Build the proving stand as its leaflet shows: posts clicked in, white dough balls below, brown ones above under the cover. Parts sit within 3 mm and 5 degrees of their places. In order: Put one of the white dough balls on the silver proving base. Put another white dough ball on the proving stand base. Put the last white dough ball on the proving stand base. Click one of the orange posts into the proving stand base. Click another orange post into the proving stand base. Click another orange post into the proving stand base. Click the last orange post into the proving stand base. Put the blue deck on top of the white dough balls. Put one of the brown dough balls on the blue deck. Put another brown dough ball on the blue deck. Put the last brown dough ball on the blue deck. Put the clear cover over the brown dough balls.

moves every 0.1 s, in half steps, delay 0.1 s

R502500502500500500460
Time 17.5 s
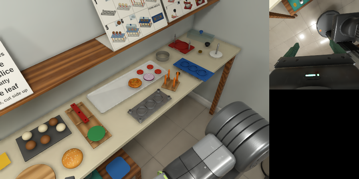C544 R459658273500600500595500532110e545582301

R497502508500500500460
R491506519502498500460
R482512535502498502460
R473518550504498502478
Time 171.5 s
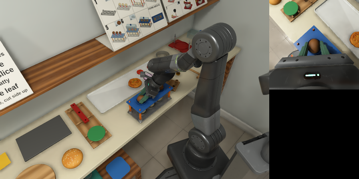C544 R496704438443582496493500600043e556584385

R500498498
hold
hold
hold
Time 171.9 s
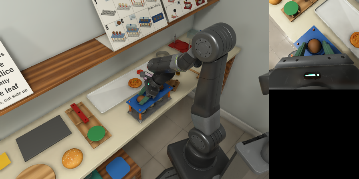C544 R496704438443582496493500600059e556584385

R506490500
R514480501
R522468501
R526460500
R522456499
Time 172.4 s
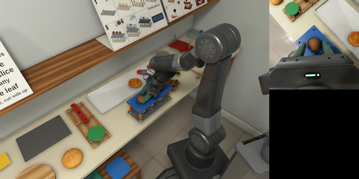C544 R499698438443582496493500600059e561583380

R514456501
R506462500
R502472500
R498484500
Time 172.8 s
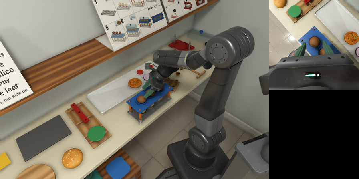C544 R502690438443582496493500600059e565582373

R498492500
hold
R500498500
hold
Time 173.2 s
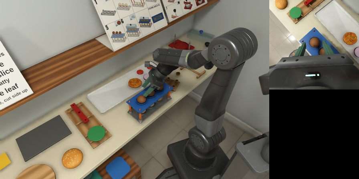C544 R501688438443582496493500600059e566582373

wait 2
B502494500
B507484500
B512472500
B516462500
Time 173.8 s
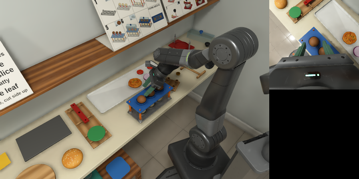C544 R505688441443582496493500600059e571582378

B519454500
B521448500
B523444500
B524443499
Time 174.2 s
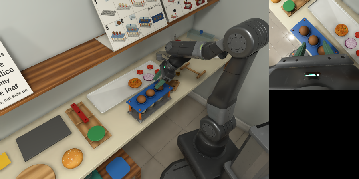C544 R522688456443582496493500600059e589582394

B524443499
B523446500
B520451500
B517458500
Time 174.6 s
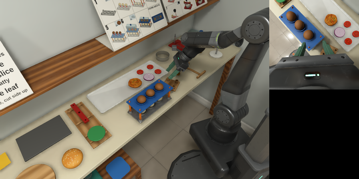C544 R543688475442582496493500600059e609582411

B514467500
B510477500
B505489500
hold
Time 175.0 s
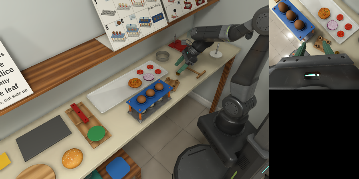C544 R554688484442582496493500600059e618582419

hold
hold
hold
hold
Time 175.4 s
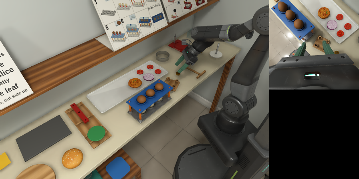C544 R553688484443582496493500600059e617582419

hold
R502500502500500500493
R507500512500502500500
R514502525500504502500
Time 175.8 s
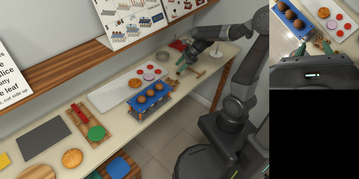C544 R554688485443582496494500600058e617582419

R523502544500506502500
R532504562500510502500
R539504579500514502500
R546506589500514504500
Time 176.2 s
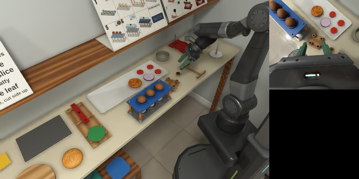C544 R562689501441580501502500600052e614583427

R550506595500514504500
R550506597502516502500
R550506595502516502500
R550506595502516504500
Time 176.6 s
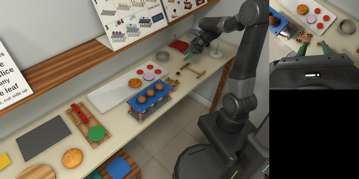C544 R572690520439579507512500599052e613585442

R550506597502516504500
R550506597502516504500
R550506595502518504500
R550506595502518502500
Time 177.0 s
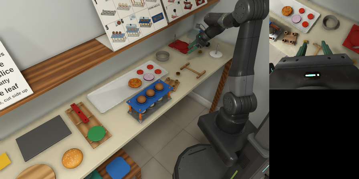C544 R583692542438577515525501597052e616591457

R550504595502516502500
R550504595502516504500
R550506595502518504500
R550506595504518504500
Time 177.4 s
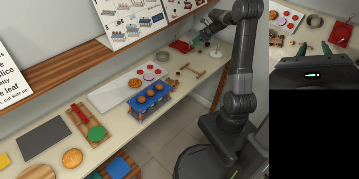C544 R596694566438575525538501592052e620598471

R550506595504518502500
R552506596504518502500
R550506595504518504500
R550506595504520504500
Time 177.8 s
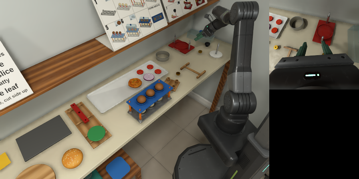C544 R606695586440573533549500587052e624608485

R550506595504520504500
R552506594504522504500
R552508594504524504500
R552510594506524504500
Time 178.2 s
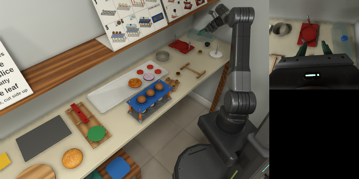C544 R618697607444570544562501578052e629620497

R552512592506528504500
R550512585506532504500
R544514567508532505500
R535516548508532505500
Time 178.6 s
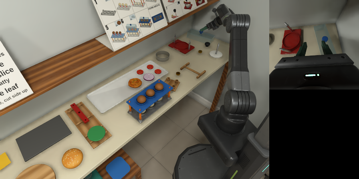C544 R630701626453567558578501563052e633632505

R524516528508532503500
R517516513508532503500
R508516505508528503500
R502518504506522502500
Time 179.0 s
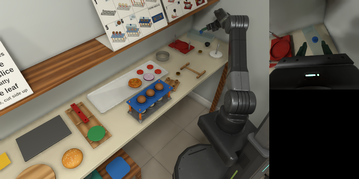C544 R634705630466562570590500544052e631632505

R497520510504514500500
R493518514502508500500
R493512510
R498502504500502500500
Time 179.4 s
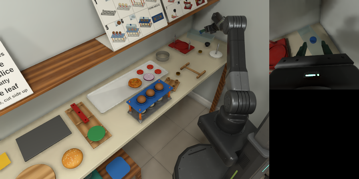C544 R634710633471561574593500537052e629634507

R498500500
R498498498
hold
hold
hold
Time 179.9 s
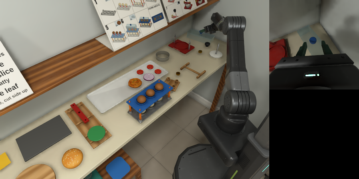C544 R634710634471561574593500536052e629635507

hold
R496496496
hold
hold
R498498496
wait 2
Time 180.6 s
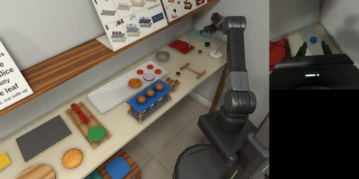C544 R633710633471561574593500536052e629634507

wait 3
R493506508
R487514517502500500500
R484520523
R486516523
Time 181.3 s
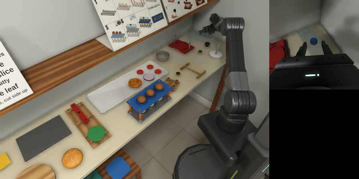C544 R631713638471561574593500537052e628639509

R491514517
R493510512
R496504506
hold
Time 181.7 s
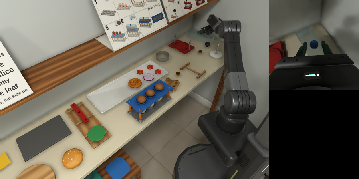C544 R630715640471561574593500537052e627643512

hold
R500498498500500498460
R500498498500500498460
R498498498500500500460
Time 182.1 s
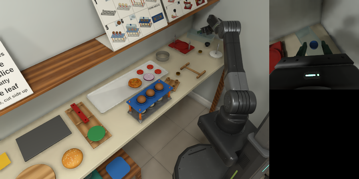C544 R630715640471561574593499537052e627643512

hold
R498498496500500500460
R498498496500500500490
R498498498500500500490
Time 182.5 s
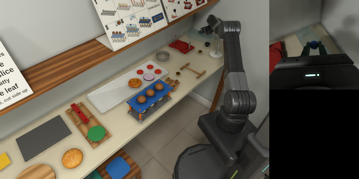C544 R630715640471561574593500537029e627643512

R500498498500500500490
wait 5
R498486498
R496472498502498500500
R490452495504492500500
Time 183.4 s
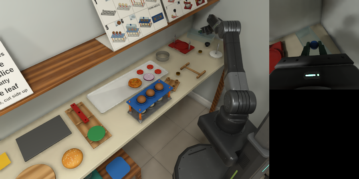C544 R629712640470560574593499538029e627642511

R483438489504484502500
R470428474504478502500
R459428457504474502500
R448430438504472502500
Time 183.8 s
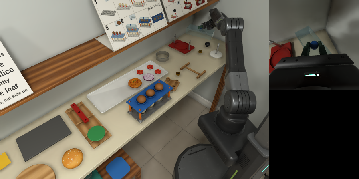C544 R624699635459558570586500551029e628634507

R441438424504474502500
R437446416502476502500
R438452412500476502500
R438458408500476500500
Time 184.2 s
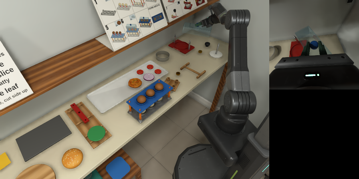C544 R609686616444556561574500568029e626618495

R438462406500478500500
R438466404500480500500
R438470404500480500500
R438474402500480500500
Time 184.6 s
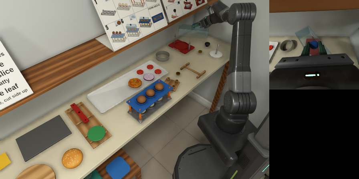C544 R597680598437556554564499577029e622605482

R438478402498480500500
R438480402498480500500
R438480400500480500500
R438482400500480500500
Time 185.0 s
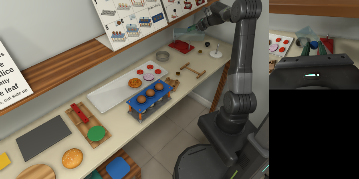C544 R584675576430556544552499585029e619596468

R440484400498482500500
R440486400498482498500
R440486400500482498500
R440488400500482500500
